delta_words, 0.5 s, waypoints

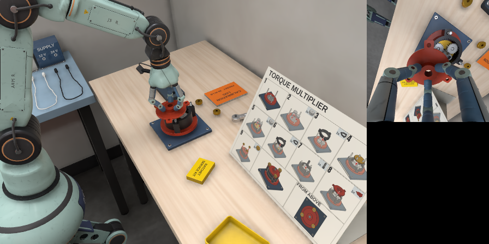R -132 644 908, 1 100 0, 89 -1 45, 31, tips 0 -23 146, 21 13 146, -20 12 146. Base. Camera 791, -8 62 78, 99 14 0

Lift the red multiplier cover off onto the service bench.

R left 24 down 52 near 115 tipaway 0 close 15t500526487i470482479m530482479 B499500500
